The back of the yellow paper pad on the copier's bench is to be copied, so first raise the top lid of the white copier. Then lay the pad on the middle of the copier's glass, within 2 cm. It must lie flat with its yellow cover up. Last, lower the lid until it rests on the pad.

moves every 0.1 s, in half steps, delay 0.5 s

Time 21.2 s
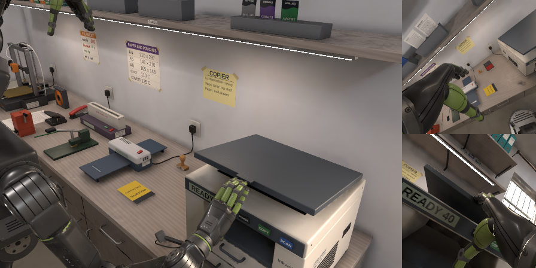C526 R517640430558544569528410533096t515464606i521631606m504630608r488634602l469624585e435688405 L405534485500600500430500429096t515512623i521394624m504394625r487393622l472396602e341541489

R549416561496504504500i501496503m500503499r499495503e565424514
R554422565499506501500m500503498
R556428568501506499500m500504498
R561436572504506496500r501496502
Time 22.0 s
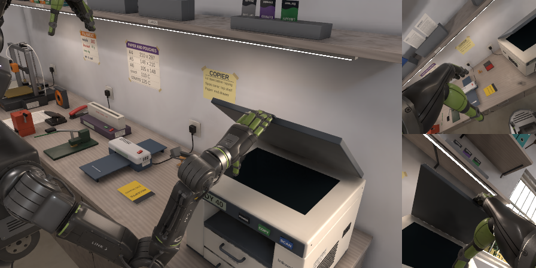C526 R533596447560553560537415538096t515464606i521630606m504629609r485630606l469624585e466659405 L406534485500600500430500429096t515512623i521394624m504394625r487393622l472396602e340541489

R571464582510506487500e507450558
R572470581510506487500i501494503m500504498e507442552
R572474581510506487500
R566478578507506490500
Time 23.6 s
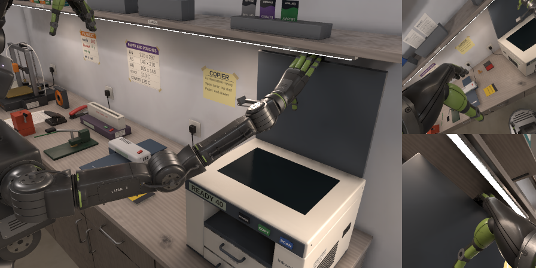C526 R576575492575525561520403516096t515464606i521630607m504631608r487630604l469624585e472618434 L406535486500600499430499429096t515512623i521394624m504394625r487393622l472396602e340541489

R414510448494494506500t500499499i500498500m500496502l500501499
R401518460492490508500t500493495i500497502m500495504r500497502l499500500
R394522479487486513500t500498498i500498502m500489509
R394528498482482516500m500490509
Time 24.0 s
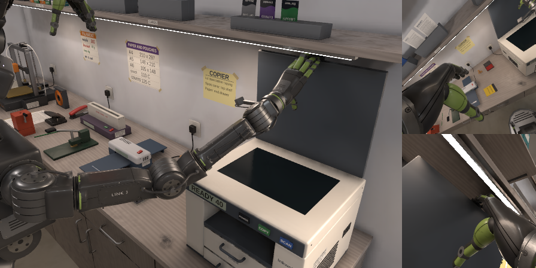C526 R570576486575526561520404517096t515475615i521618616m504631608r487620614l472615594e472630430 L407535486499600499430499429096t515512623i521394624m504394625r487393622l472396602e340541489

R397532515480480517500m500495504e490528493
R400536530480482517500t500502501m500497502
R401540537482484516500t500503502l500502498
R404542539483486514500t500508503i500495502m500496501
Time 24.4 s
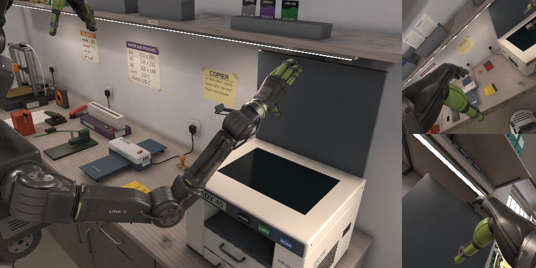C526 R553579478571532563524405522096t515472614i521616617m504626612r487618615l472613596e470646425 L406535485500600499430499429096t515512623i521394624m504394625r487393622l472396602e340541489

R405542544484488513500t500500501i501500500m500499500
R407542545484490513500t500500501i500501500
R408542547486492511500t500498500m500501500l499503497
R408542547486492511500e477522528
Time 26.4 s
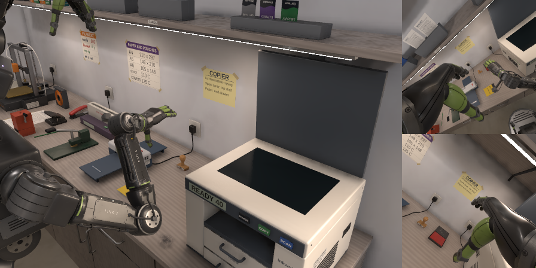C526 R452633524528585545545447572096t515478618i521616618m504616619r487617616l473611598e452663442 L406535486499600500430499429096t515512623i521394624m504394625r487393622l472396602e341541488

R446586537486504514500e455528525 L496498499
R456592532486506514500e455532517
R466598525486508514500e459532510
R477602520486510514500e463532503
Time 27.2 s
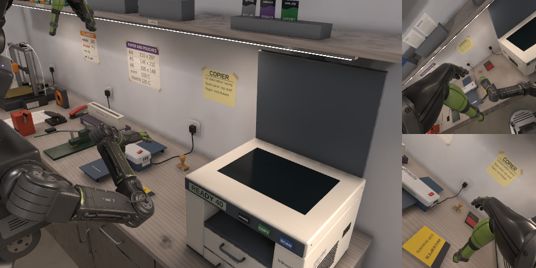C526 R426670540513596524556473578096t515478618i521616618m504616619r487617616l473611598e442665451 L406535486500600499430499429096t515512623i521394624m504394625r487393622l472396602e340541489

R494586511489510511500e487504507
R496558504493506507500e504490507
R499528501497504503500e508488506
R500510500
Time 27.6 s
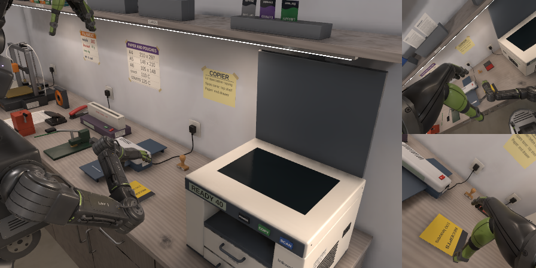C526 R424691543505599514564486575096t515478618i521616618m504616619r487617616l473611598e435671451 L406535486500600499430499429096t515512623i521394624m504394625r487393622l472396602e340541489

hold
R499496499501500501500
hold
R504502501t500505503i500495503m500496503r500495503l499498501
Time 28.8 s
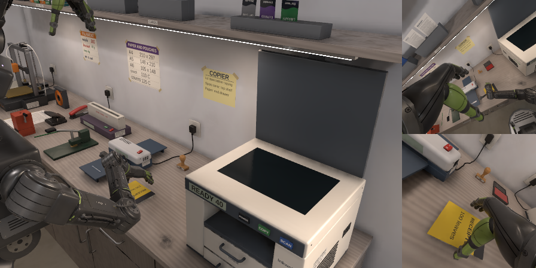C526 R425713545497600506570497571096t515482620i521612621m504614621r487612619l472606601e434671452 L406535486500600499430499429096t515512623i521394624m504394625r487393622l472396602e340541489

Rt502502501
hold
R499510496t501513505i500486504m500488504r500488503l500495503
R499504496
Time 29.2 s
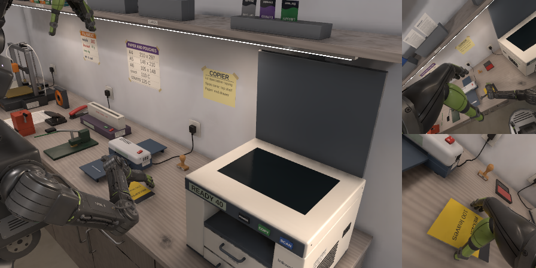C526 R425716546497600506570497571096t514481620i521611622m504612622r487612619l472608600e433672452 L406535485500600500430499429096t515512623i521394624m504394625r487393622l472396602e340541489

R500500497t501513504m500488503l500495503
Rt501499499m500488501r500495500l500497502
R500506497t500503501i500496501m500502500r500498500
Rt500509503i500494501
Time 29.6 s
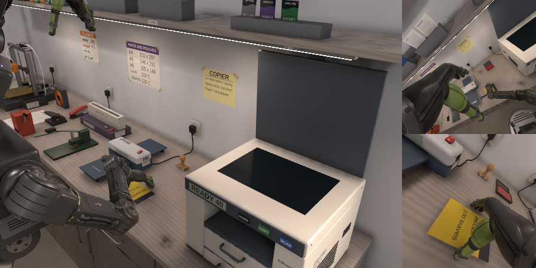C526 R426716546497600506570497571096t514481620i521611622m504612622r487611619l472606601e433672452 L406535486500600499430499429096t515512623i521394624m504394625r487393622l472396602e341541489

Rt500516504i500493501m500504500
Rm500501500
Ri500492501m500497500r500498500
Rt500516504i500488501m500493501l500497501
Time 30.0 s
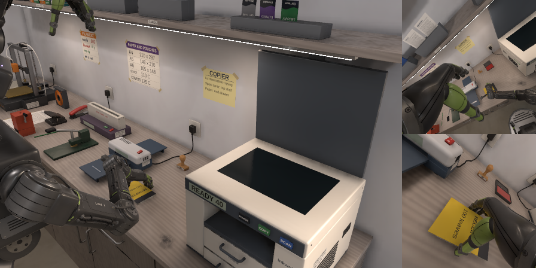C526 R426715546498600507570497571096t515485621i521598625m504603624r487598622l473598605e433672452 L406535486500600499430499429096t515512623i521394624m504394625r487393622l472396602e341541489

hold
hold
hold
R499504496
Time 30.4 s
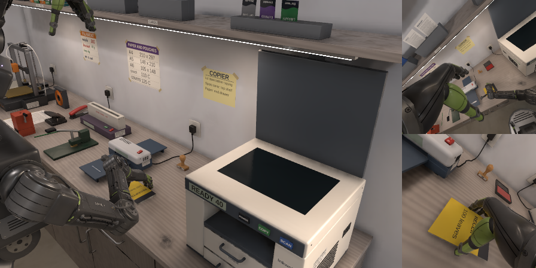C526 R425715546497600506570497571096t515487623i521599625m504607624r487599622l473598606e433672452 L406535486500600499430499429096t515512623i521394624m504394625r487393622l472396602e341541489

R499502496
R500496497t500517504m500498501r500497501
R501488499
R503474500
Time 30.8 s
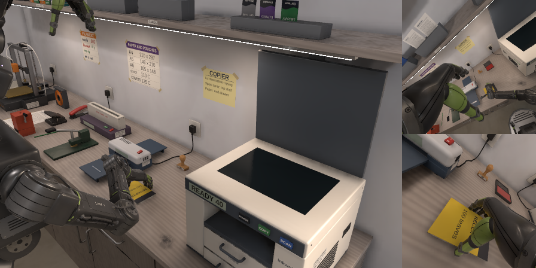C526 R426715546497600506570497571096t515487623i521598625m504604625r487599621l473595607e433672452 L406535486500600499430499429096t515512623i521394624m504394625r487393622l472396602e341541489

R506458500501500499500m500498500r500498500
R516442499503498497500e524480504
R527430496504498496500e534474500
R537416492504498496500
R542404489506498494500
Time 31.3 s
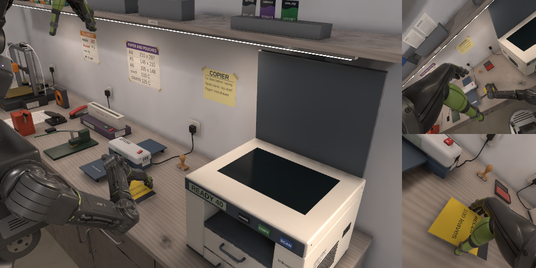C526 R426713546497600506570497571096t515488623i521598625m504602626r487599622l473595607e434671452 L406535486500600499430499429096t515512623i521394624m504394625r487393622l472396602e341541489

R545400489506498494500
R544398490506498494500
R542398492506498494500e538456501
R544398490506498494500t500515503i499488501r501497501
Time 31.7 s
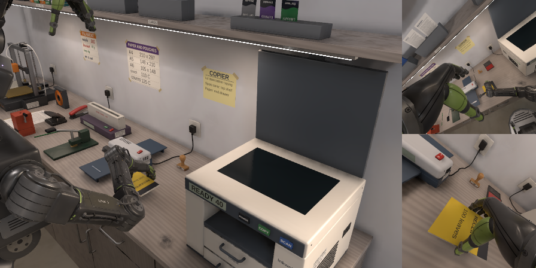C526 R432698545500600509569494572096t515488623i521599625m504601626r487599621l473595607e440667452 L406535486500600499430499429096t515512623i521394624m504394625r487393622l472396602e340541489

R545400489504496496500
R547400487506496494500
R548402486506498494500
R551404483504498496500i500488502r500498500
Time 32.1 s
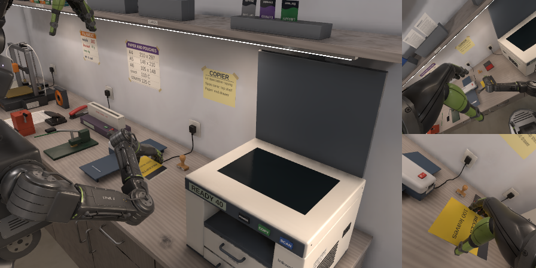C526 R442677544504599514568487572096t515488623i521599625m504601626r487599621l473595607e448659452 L406535486500600499430499429096t515512623i521394624m504394625r487393622l472396602e340541489

R555408479504500496500
R559412475504500496500e534452483
R565418469504500496500
R569424462
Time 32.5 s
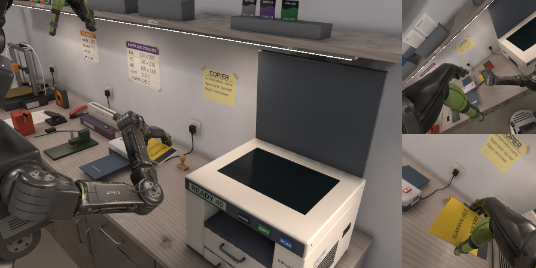C526 R454653541508598518565481573096t515488623i521598624m504600625r488599622l473595607e455649451 L406535486500600499430499429096t515512623i521394624m504394625r487393622l472396602e340541489

R575434456501502499500
R578444451
R581454445500502500500
R584464439500504500500
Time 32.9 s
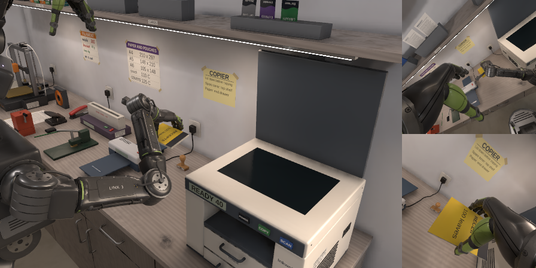C526 R468635535510597521565477573096t515488623i521599625m504600625r488599622l473595607e462639448 L406535486500600499430499429096t515512623i521394624m504394625r487393622l472396602e341541488

R584476436499506501500
R581488434497506503500t500514503i499487501
R581494434497504503500
R582498432494504503500e517492446
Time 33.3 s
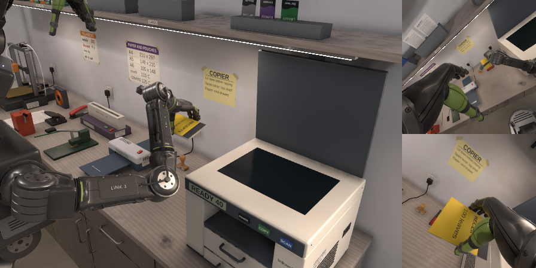C526 R486624524510597521566477572096t515488623i521599625m504601625r488599622l473595607e468633441 L406535486500600499430499429096t515512623i521394624m504394625r487393622l472396602e341541488

R581500431494506503500e516486451
R581498431497506503500
R579500432497506503500
R581500434496506504500
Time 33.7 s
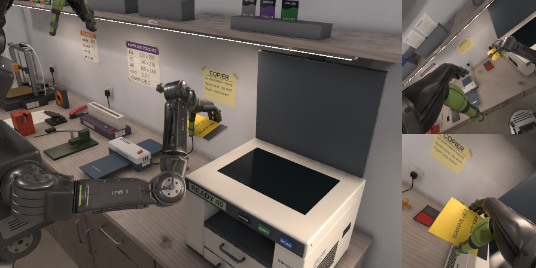C526 R502622511509598519568480570096t514488623i521598625m504600625r488599622l473595607e472631430 L406535486500600499430499429096t515512623i521394624m504394625r487393622l472396602e341541488

R581500434496506504500
R581502431494506503500
R581510431494504503500
R578516434494504503500
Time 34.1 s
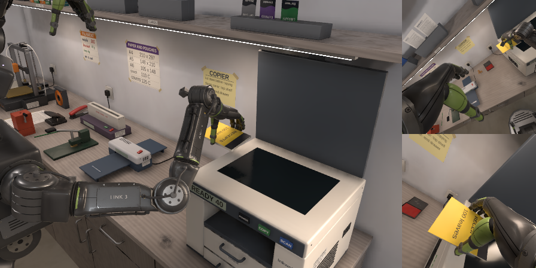C526 R521623496507598516572484568096t514488623i521598625m504600626r488599622l473595607e475628420 L406535486500600499430499429096t515512623i521394624m504394625r487393622l472396602e340541489

R575526436494506503500
R567536442496506504500
R548544458496504504500
R530546473494502503500
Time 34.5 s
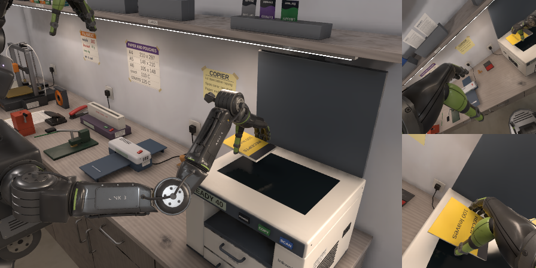C526 R539625481504599512574489566096t514488623i521598624m504600626r488599622l473595607e476623416 L406535486500600499430499429096t515512623i521394624m504394625r487393622l472396602e340541489

R514536486
R504522493497500500500
R499508499
hold
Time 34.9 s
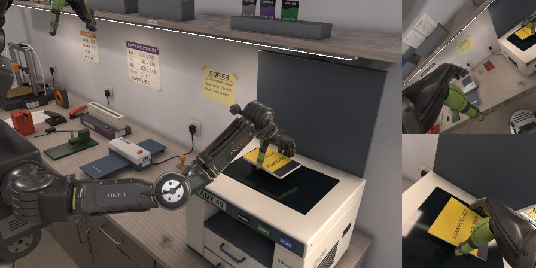C526 R553633469500600509577495564096t514488623i521598624m504600626r488599622l473595607e477619416 L406535486500600499430499429096t515512623i521394624m504394625r487393622l472396602e340541489

hold
hold
hold
hold
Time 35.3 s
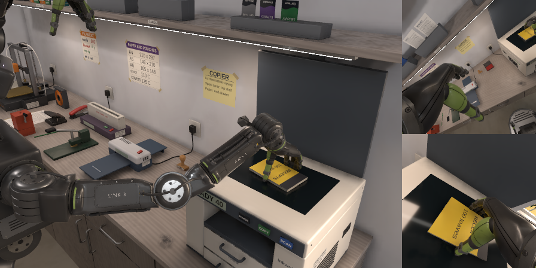C526 R556639467499600507577497564096t514488623i521598624m504600626r488599622l473595607e477620416 L406535486500600499430499429096t515512623i521394624m504394625r487393622l472396602e340541489

R493496499
hold
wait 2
R497500500t501513504i500487502
R497502500
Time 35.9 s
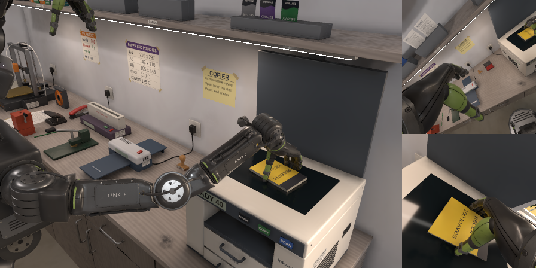C526 R556639467499600506577497564096t514488623i521598624m504600626r488599622l473595607e477620416 L406535486500600499430499429096t515512623i521394624m504394625r487393622l472396602e340541489

R496502499
hold
hold
hold
R497496500t500507502i500494501r500499500
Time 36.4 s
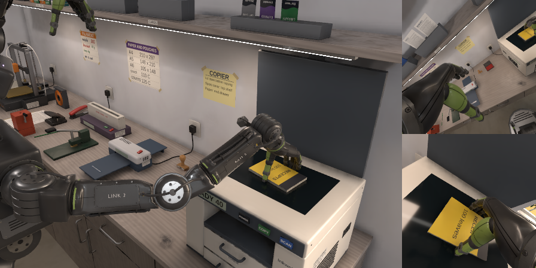C526 R556640467499600506577497564096t515487623i521598625m504600626r488599622l473595607e477620416 L406535486500600499430499429096t515512623i521394624m504394625r487393622l472396602e340541489

R497490500t499500500i500500501r500500501
R494488500t500498499i500502500m500502500r500502500l500502499
R494486500t500496498i500504500m500505500r500504500
R494470500t500491494i500512496m500512496r500514496l500509496
R494448503500498497500t500492496i500513495m500511496r500513496l500515492
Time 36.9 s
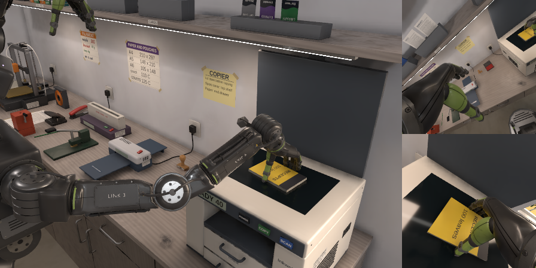C526 R556640466499600506577497564096t515487623i521598625m504600626r488599622l473595607e477620416 L406535486500600499430499429096t515512623i521394624m504394625r487393622l472396602e340541489

R484428516494494489500t500498499l500511493
R473420530486492480500t503501501l500505497
R467428538482490473500t503502501l499504497
R466440540480488469500
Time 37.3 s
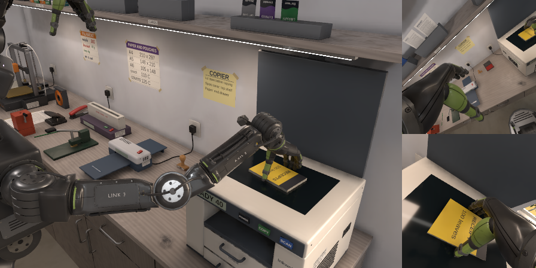C526 R556637466499600506577497564096t515482620i521604624m504606625r488605621l473599605e477618416 L406535486499600499430499429096t515512623i521394624m504394625r487393622l472396602e340541489

R466454540480488469500t498501500i500499500l499502499
R467460541480488472500
R467466541480488472500e497496508
R466466540482488470500
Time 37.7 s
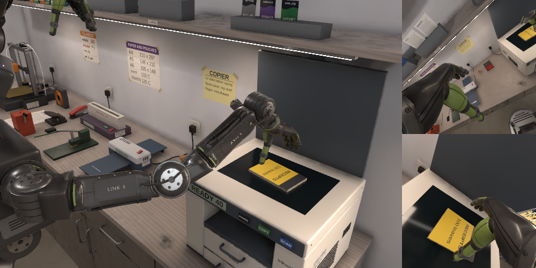C526 R552620473515599497571492569096t517480619i521613620m504613622r488614618l472610598e476612420 L406535486500600499430499429096t515512623i521394624m504394625r487393622l472396602e340541489

R466466540482488470500
R466466540482488470500
R466466540480488469500
R466468540479488470500
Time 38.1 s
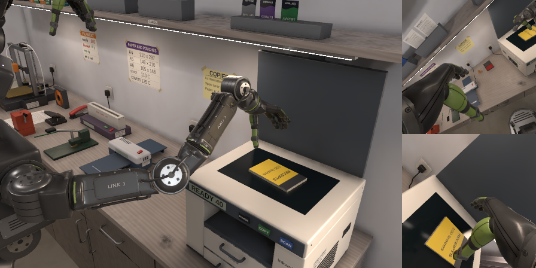C526 R546612481537592485562488577096t515481619i521612620m504613622r488614618l472610598e476613422 L406535486499600499430499429096t515512623i521394624m504394625r487393622l472396602e340541489

R469468540480488472500
R469468540482488470500
R472468540482488470500
R472466542480488469500
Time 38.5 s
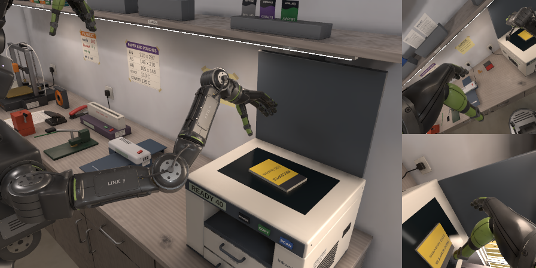C526 R541605488556580477553486584096t515481619i521612620m504613622r488614618l472610598e475612425 L406535486499600500430499429096t515512623i521394624m504394625r487393622l472396602e340541489

R473466541480488469500
R476466541482488470500
R480464542482488470500
R486462545480488469500
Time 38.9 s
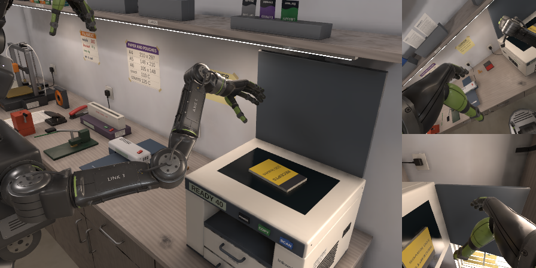C526 R536598497574562473542489590096t515481619i521612620m504613622r488614618l472610598e474611429 L406535486500600499430499429096t515512623i521394624m504394625r487393622l472396602e340541489

R494460548480490469500
R508456551483492469500
R534454551489494475500
R557454548493496482500
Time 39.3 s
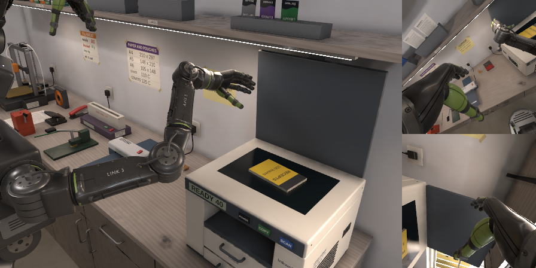C526 R532590506588539473532494595096t515481619i521612620m504613622r488614618l472610598e472609434 L406535486500600499430499429096t515512623i521394624m504394625r487393622l472396602e340541489

R565464526496498487500
R564472501499498490500
R554484480500498494500
R540492469
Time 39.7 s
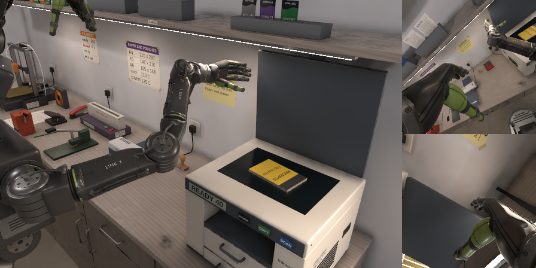C526 R536581517595516475526500597096t515481619i521612620m504613622r488614618l472610598e467604442 L406535486500600500430499429096t515512623i521394624m504394625r487393622l472396602e340541489

R525498472
R513498482
R503498492
R499498499l501500500
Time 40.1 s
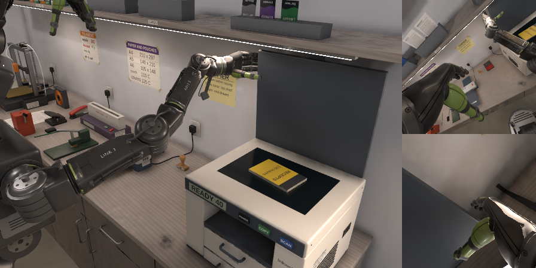C526 R550575520596509475525500597096t515481619i521612620m504613622r488614618l472610598e461597449 L406535486500600499430499429096t515512623i521394624m504394625r487393622l472396602e340541489

Rl500499500
R497498497l500500499
hold
R494498497l500501499
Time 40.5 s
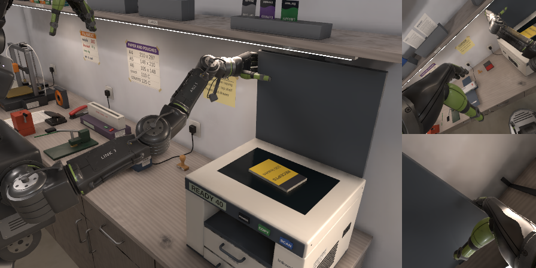C526 R554575516597509476524500597096t515481619i521612620m504613622r488614618l472611598e463598447 L406535486500600499430499429096t515512623i521394624m504394625r487393622l472396602e340541489

R484498490l500501500
R476498479
R459498459500502500500e537524438
R445498439500504500500l500499501
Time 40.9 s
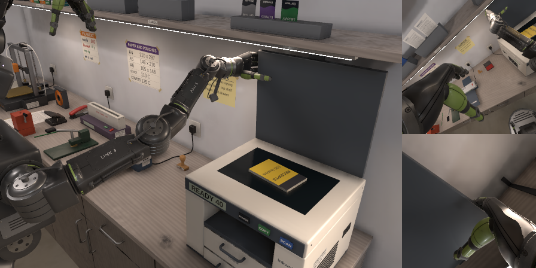C526 R554575515597509476524500597096t515481619i521612620m504613622r488614618l472610597e463598447 L406535486500600499430499429096t515512623i521394624m504394625r487393622l472396602e340541489

R432504426500506503500
R427508421501510507500
R427516421504512513500i499495503
R428524422507512518500
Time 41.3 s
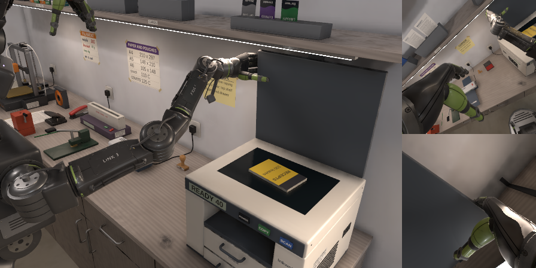C526 R550575512597509476525500597096t515481619i521615619m504613622r488614618l472612597e468601439 L406535486500600499430499429096t515512623i521394624m504394625r487393622l472396602e340541489

R431534425507512521500i498493504e511512452
R436540428508512523500i499493503
R439552431508512523500i499493503
R444560435508512523500i500495502
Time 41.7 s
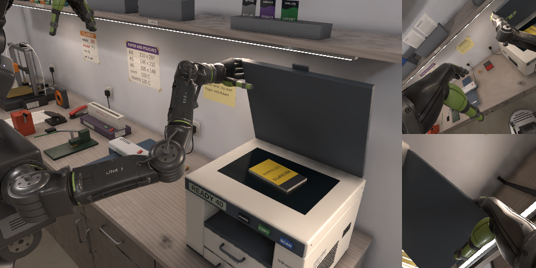C526 R532579495594515470530500595096t515481619i522617619m504613622r488614618l472611598e474607424 L406535486500600499430499429096t515512623i521394624m504394625r487393622l472396602e340541488

R448564439508512523500i500496501
R452570443508512525500i500497500
R458578449508510525500
R463584455510506524500i501501500
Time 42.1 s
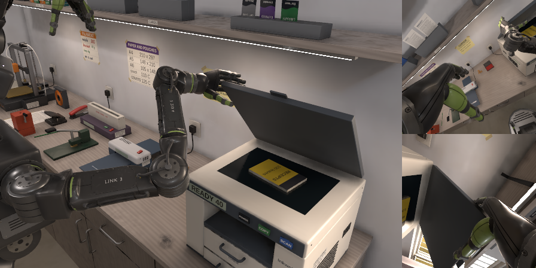C526 R520588482589529466536499593096t515481619i521612621m504613622r488614618l472611598e477611414 L406535486500600499430499429096t515512623i521394624m504394625r487393622l472396602e340541488

R469586460510502524500i501501500e496536442
R475586466510500521500i501501500
R480580475508500520500
R487566484506502517500i501500500
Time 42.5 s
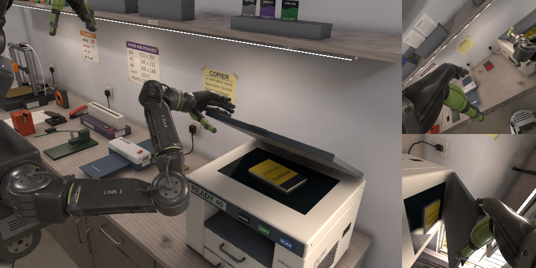C526 R510604470580546462543500590096t515481619i520609621m504613622r488614618l472611598e477618405 L406535485500600499430499429096t515512623i521394624m504394625r487393622l472396602e341541489

R490548493504502510500
R492530497i501500500
R493518499
R496514499i501500500
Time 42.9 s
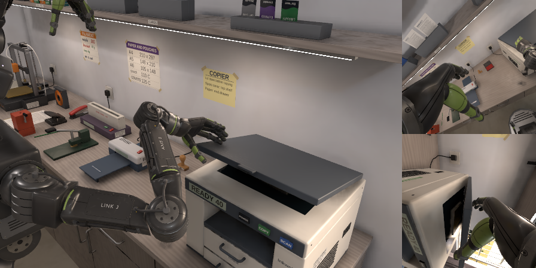C526 R504623462572560466543500590096t515481619i520612620m504613622r488614618l472611598e476626393 L406535485500600499430499429096t515512623i521394624m504394625r487393622l472396602e340541489

R496510499
hold
hold
Ri505498501
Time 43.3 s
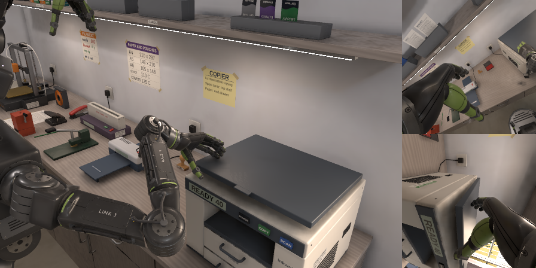C526 R503632461569564466544499590096t515481619i520612620m504613622r488614618l472611598e475629389 L406535486500600499430499429096t515512623i521394624m504394625r487393622l472396602e340541489

hold
R496490501i506498502
R493470501
R482440504i506497501
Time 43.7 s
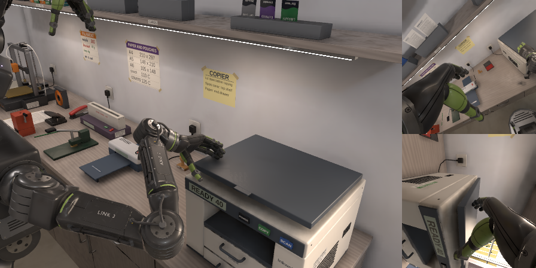C526 R502632461569564467544498590096t515481619i518614619m504613622r488614618l472611598e474630388 L406535485500600500430499429096t515512623i521394624m504394625r487393622l472396602e340541489

R469414506i501499500
R458408511i498501499e511442548
R448414518i497502499e506424542
R449430517e501418527
R460456511i499501500e496430507
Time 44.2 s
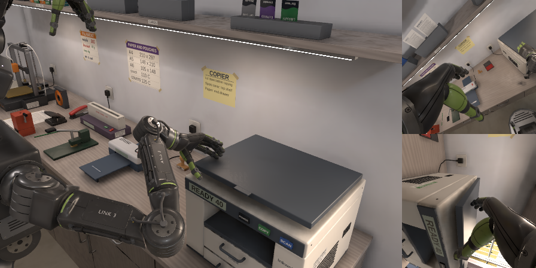C526 R501626461569564466544500590096t515481619i524611621m504613622r488614618l472611598e476627392 L407535486499600499430499429096t515512623i521394624m504394625r487393622l472396602e340541489

R477476506i499500500e496456499
hold
hold
hold
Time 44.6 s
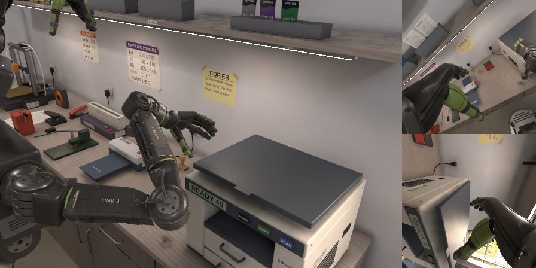C526 R492609465569564466544500590096t515481619i522613620m504613622r488614618l472611598e477612401 L406535486500600499430499429096t515512623i521394624m504394625r487393622l472396602e340541489

hold
R494496500
hold
R494496500
